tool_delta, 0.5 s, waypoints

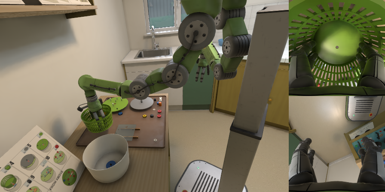R 398 509 1118, 0 100 0, -62 0 -78, 126, tips 18 -74 147, 18 74 147, -18 74 147, -18 -74 147. L -339 551 733, -1 100 0, -57 -1 82, 112, tips 18 65 147, 18 -63 148, -18 -63 148, -18 65 147. Base. Camera 647, -6 49 87, 99 12 0

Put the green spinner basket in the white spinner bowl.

R500500500500500500500 L528385415501500500514t500511497i500479493m500479493r500517494 B500500500
